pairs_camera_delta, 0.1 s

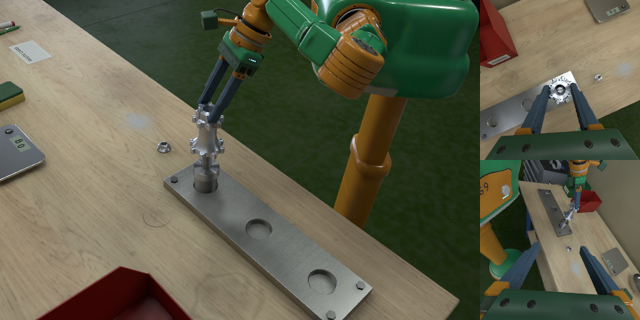R -36 -396 1054, -1 98 -18, -90 -9 -43, 80. L -57 -96 866, -48 77 43, -42 -63 66, 41. Camera 1628, 8 -74 -66

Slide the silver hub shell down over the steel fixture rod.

R: position x=+0 y=+0 z=+0 rotation rx=-0.1 ry=+0.0 rz=+0.0 | L: position x=-1 y=+15 z=+13 rotation rx=+0.9 ry=-3.5 rz=-3.5 grip=-10
